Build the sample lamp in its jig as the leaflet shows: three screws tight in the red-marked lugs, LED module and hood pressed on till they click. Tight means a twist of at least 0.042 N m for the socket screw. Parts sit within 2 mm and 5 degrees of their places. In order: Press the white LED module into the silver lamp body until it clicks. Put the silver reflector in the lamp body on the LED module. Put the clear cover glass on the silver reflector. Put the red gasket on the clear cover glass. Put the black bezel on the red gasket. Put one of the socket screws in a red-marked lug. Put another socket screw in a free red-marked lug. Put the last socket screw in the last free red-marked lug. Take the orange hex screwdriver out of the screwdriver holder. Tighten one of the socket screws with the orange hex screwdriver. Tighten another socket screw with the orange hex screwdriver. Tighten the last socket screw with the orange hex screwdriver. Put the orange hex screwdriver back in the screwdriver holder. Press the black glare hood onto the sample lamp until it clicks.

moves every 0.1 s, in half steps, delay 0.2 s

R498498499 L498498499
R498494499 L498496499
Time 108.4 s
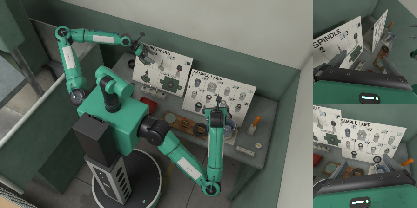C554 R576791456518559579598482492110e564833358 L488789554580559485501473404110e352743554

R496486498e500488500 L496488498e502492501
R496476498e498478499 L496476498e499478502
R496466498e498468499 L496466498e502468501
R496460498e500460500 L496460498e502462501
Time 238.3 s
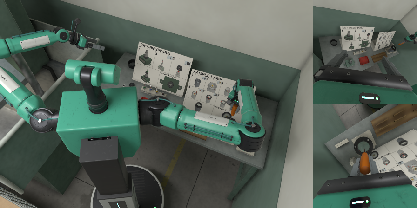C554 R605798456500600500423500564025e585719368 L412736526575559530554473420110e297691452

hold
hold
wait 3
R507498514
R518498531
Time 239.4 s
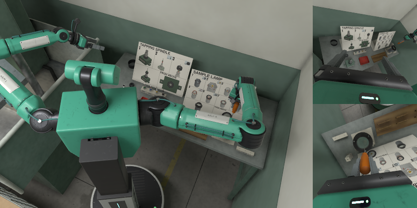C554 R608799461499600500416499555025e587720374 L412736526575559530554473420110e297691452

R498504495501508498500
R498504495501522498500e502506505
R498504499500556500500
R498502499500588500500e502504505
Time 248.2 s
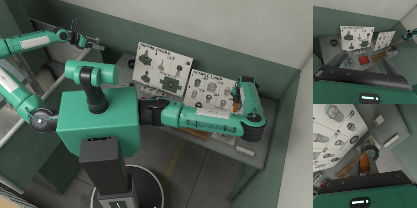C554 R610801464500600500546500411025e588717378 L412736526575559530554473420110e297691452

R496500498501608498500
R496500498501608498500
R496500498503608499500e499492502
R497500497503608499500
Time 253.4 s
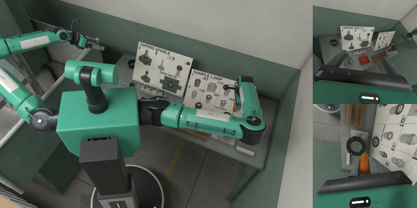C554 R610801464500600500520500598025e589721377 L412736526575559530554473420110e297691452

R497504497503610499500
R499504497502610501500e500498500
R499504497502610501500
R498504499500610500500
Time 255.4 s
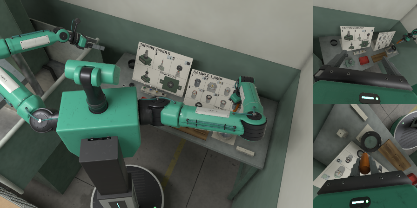C554 R610801464500600500408500461025e588715379 L412736526575559530554473420110e297691452

hold
hold
R499494497502490501500
R499490497500476500500
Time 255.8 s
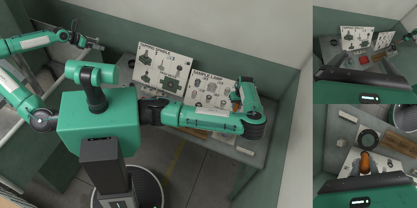C554 R609801464500600500401500489025e588715379 L412736526575559530554473420110e297691452

R499490497500442500500
R499494497499408502500e501506498
R499496497499394502500
R499498497500392500500e502510501
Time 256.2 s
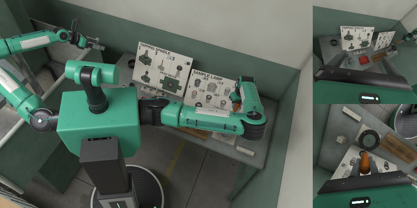C554 R610801464500600500406500467025e588715378 L412736526575559530554473420110e297691451

R499498497500392500500
R498496499500392500500e502508501
R498496499500392500500
R498498499499392502500e502510501
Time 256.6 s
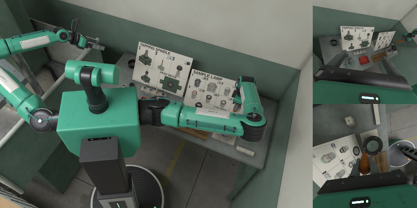C554 R610800464500600500459500409025e588716378 L412736526575559530554473420110e297691451

R499498497499392502500
R500498500499390502500
R498496499500390500500e502510501
R498496499500392500500
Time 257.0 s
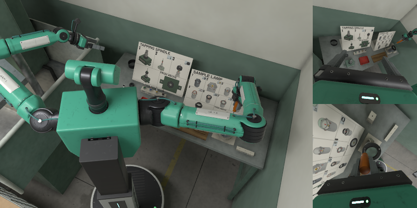C554 R610800464500600500538500408025e588718378 L412736526575559530554473420110e297691451

R499498497499392502500
R496498498499390502500e502506505
R496496500502390501500
R498496499502392501500e500508496
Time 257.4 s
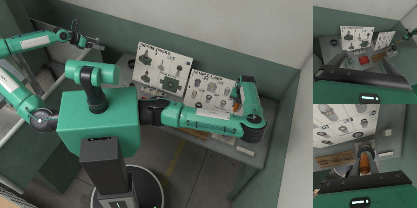C554 R610800464500600500594500466025e588719378 L412736526575559530554473420110e297691451

R497498497499392502500
R497498497497392501500e502508501
R496498498500392500500
R496498498499392502500e501506498
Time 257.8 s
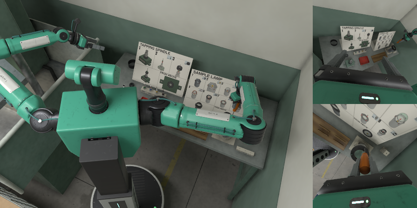C554 R610800464500600500589500546025e588720377 L412736526575559530554473420110e297691451

R497496497499392502500
R497496497499392502500e501504503
R497498497500392500500
R497498497500390500500e501506503
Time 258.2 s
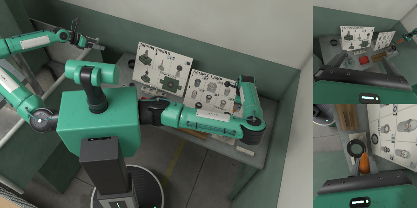C554 R609800464500600500527500596025e589721377 L412736526575559530554473420110e297691452

R497496497499390502500
R499496497499400502500e501506498
R499496497500438500500
hold
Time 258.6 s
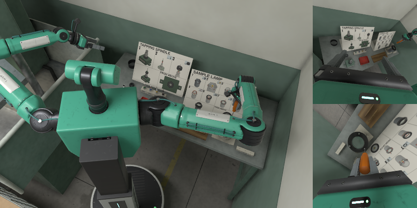C554 R609800464499600500447500585025e588722376 L412736526575559530554473420110e297691451

hold
R497498497500500500500
hold
R499498497
R499502497500508500500
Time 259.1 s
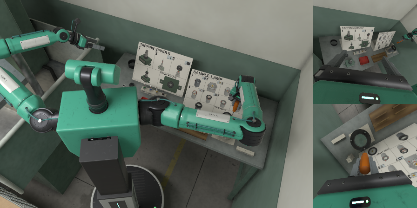C554 R609800464500600500426500567025e588722376 L412736526575559530554473420110e297691452

R499506497501522498500
R498504499501558498500
R498504499501592498500e501502503
R500504500500606500500
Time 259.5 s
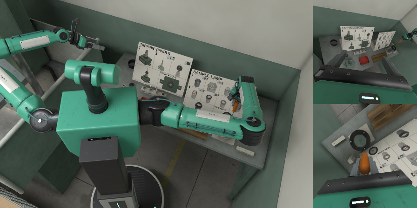C554 R609801464500600500436500576025e589722376 L412736526575559530554473420110e297690452

R501504498500608500500
R499504497503610499500e501498507
R499504497501610498500
R499504497501610498500e501500503
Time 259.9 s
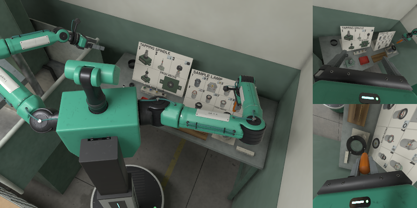C554 R609801464500600500508500600025e589721377 L412736526575559530554473420110e297691452

R499504497501610498500
R499504497502610501500
R499504497502610501500e501502503
R499504497501610498500
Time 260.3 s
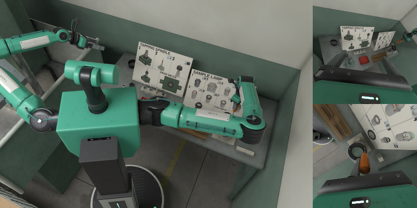C554 R610801464500600500579500562025e589720377 L412736526575559530554473420110e297691452

R499504497501610498500
R499504497503610499500e501498507
R499504497503610499500
R499504497503610499500e500500500
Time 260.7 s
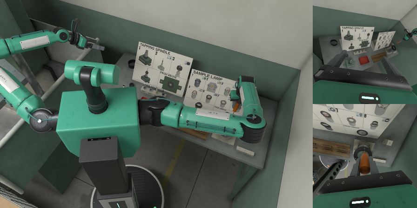C554 R610801464500600500599500484025e589719378 L412736526575559530554473420110e297691452

R499504497503610499500
R499504497500610500500
R499504497500610500500e501500503
R496504498501610498500
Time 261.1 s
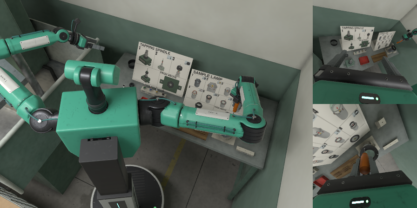C554 R610801464500600500555500417025e588719378 L412736526575559530554473420110e297691452

R497504497501610498500
R497504497503610499500e499492502
R497504497503610499500
R496504498501610498500e501500503
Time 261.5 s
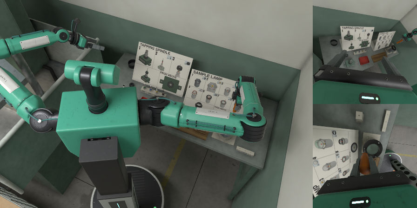C554 R610801464500600500476500403025e588717378 L412736526575559530554473420110e297691452

R498504499501610498500
R498504499501610498500
R498504499501602498500e501496507
R499504497501564498500
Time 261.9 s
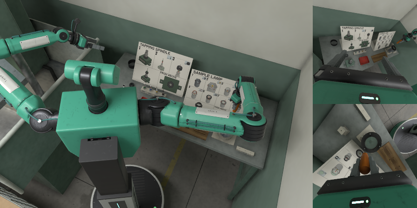C554 R609801464500600500412500452025e588716378 L412736526575559530554473420110e297691452

hold
R499502497502504501500
hold
hold
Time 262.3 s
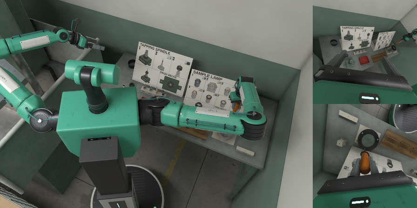C554 R609802464500600500401500488025e588715379 L412736526575559530554473420110e297691452

R498494499500492500500
R499490497500476500500
R499490497500442500500
R499492497500410500500e501508498
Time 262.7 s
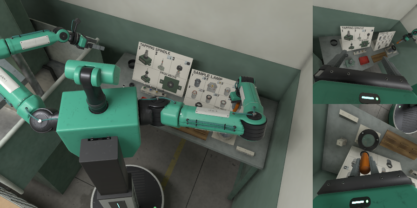C554 R610801464500600500401500484025e588715378 L412736526575559530554473420110e297691452

R497496497499396502500e502514496
R499498497499392502500
R500498500500390500500
R500498500500392500500e502508501
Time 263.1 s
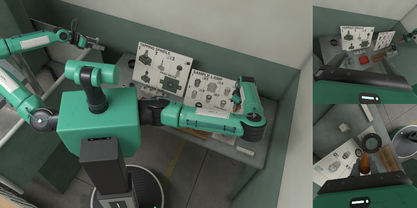C554 R610800463500600500433500426025e588716378 L412736526575559530554473420110e297691451

R498496499500392500500
R499496497499392502500e502510501
R499498497499392502500
R498498499500392500500e501508498
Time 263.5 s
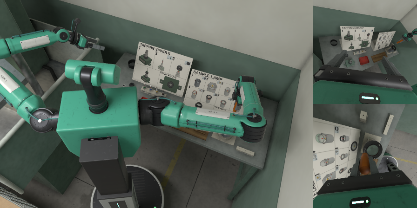C554 R610800464500600500509500400025e588717377 L412736526575559530554473420110e297691452

R498498499500390500500
R498496499499392502500e502510501
R498496499499392502500
R498498499499392502500
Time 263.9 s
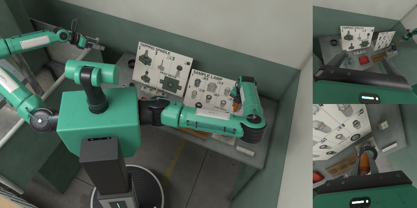C554 R610801464500600500579500439025e588719377 L412736526575559530554473420110e297691451

R496498498499392502500e501506498
R496496498502392501500
R497496497500390500500e501506503
R497498497499390502500
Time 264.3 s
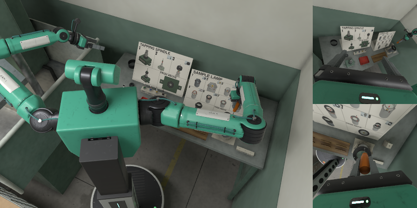C554 R610801464500600500599500516025e589720377 L412736526575559530554473420110e297691451

R496498498499392502500e502508505
R496498498499392502500
R496496498500390500500e501504503
R497496497500392500500e501508498
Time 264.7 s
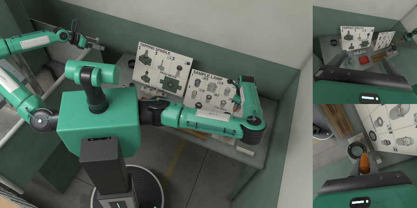C554 R610801464500600500555500584025e589721377 L412736526575559530554473420110e297691451

R498498495499392502500
R497498497499392502500e501504503
R497496497499392502500
R497496497500400500500e501506503
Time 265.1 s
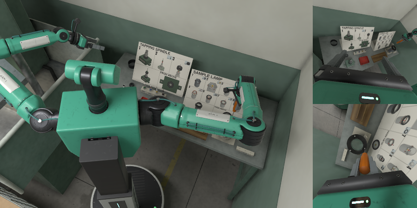C554 R609801464500600500476500597025e588722376 L412736526575559530554473420110e297691451

R499496497500438500500
R499498497500476500500
hold
hold
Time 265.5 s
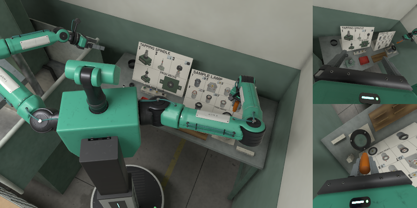C554 R609800464500600500426500567025e588722376 L412736526575559530554473420110e297691451

R496502498500510500500
R496506498500524500500
R499504497501558498500
R499504497501590498500e501502503
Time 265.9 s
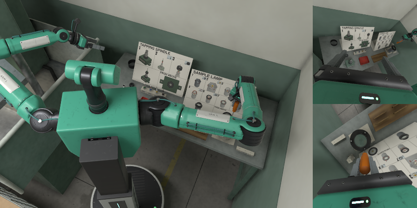C554 R609801464500600500429500571025e588722376 L412736526575559530554473420110e297691451

R498504499500606500500
R501504498500610500500
R501504498503610499500e501500503
R499504497501610498500
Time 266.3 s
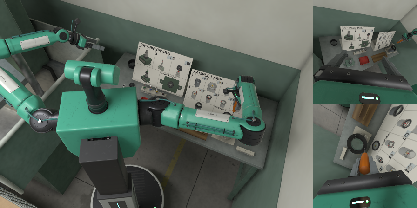C554 R609801464500600500488500599025e589722377 L412736526575559530554473420110e297691452

R499504497501608498500
R499504497500610500500e501502503
R499504497502612501500
R499504497501610498500
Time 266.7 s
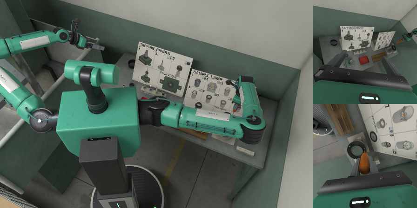C554 R610801464500600500565500576025e589721377 L412736526575559530554473420110e297690452

R499504497501608498500e501496507
R499504497500608500500
R500504496502610501500e501502503
R500504496503610499500
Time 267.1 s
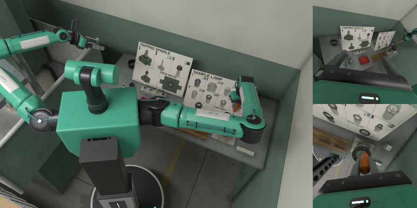C554 R610801464500600500600500504025e589720378 L412736526575559530554473420110e297691452

R497504497501610498500
R497504497501610498500e500498500
R497504497501610498500
R499504497502610501500
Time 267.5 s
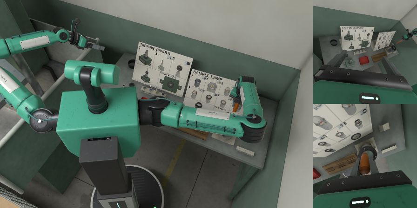C554 R610801464500600500571500429025e589719378 L412736526575559530554473420110e297691452

R499504497502610501500e500494504
R497504497501610498500
R497504497501610498500e501502503
R497504497501610498500
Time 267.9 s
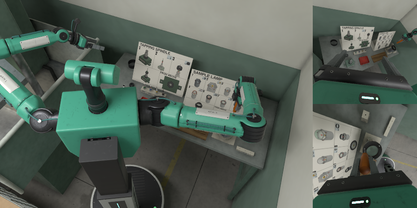C554 R610801464500600500497500400025e588718378 L412736526575559530554473420110e297691452

R497504497501612498500
R497504497501612498500e500496504
R499504497501610498500
R498504499501602498500
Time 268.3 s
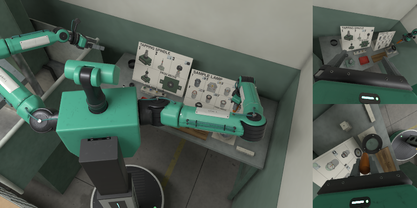C554 R609801464500600500424500435025e588716378 L412736526575559530554473420110e297691452

R499504497500564500500
R499504497500524500500
hold
hold
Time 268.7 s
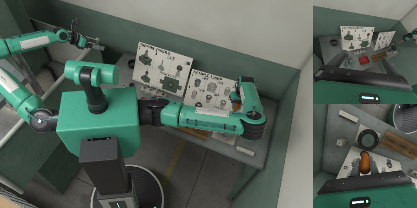C554 R609801464500600500401500488025e588715379 L412736526575559530554473420110e297691452

R499496497500490500500e500508494
R497490497500476500500
R499490497500442500500
R499494497500410500500e501504503
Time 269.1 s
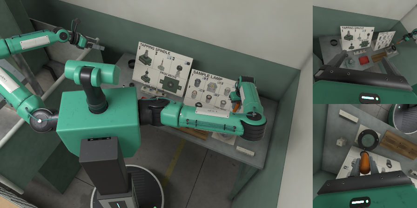C554 R609801464500600500401500483025e588716378 L412736526575559530554473420110e297691452

R499496497500394500500
R499496497500392500500e501508498
R501496498499392502500
R500498500499390502500e502508501
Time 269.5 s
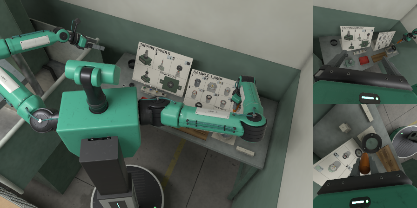C554 R610800463500600500433500426025e588716378 L412736526575559530554473420110e297691451

R498498499499392502500
R498498499500392500500e502510501
R498498499500390500500
R498496499499392502500e502508501
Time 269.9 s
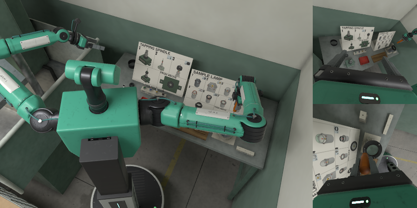C554 R610800464500600500509500400025e588718378 L412736526575559530554473420110e297691451

R499496497499392502500
R499498497501392503500e501510498
R498498499502392501500
R498496499500390500500
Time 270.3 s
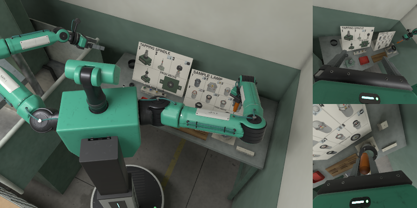C554 R610800464500600500579500439025e588719377 L412736526575559530554473420110e297691451

R496496498498392499500e502504505
R496498498499392502500
R496498498499392502500e502510501
R496498498499392502500
